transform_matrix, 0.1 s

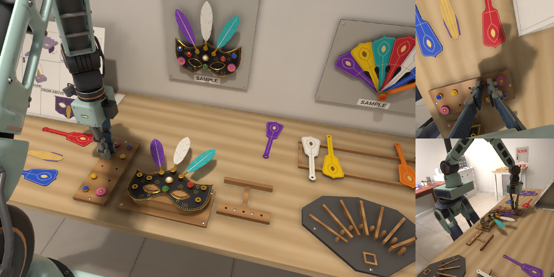R 486 148 34, -1 0 -100, 100 -2 -1, 15. Camera -31 -232 615, 73 14 -67, 21 -98 3
matrix: 0.023 1.000 -0.006 0.486 1.000 -0.023 -0.004 0.148 -0.004 -0.006 -1.000 0.034; gripper: 0.015

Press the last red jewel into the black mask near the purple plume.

gripper: 0.000
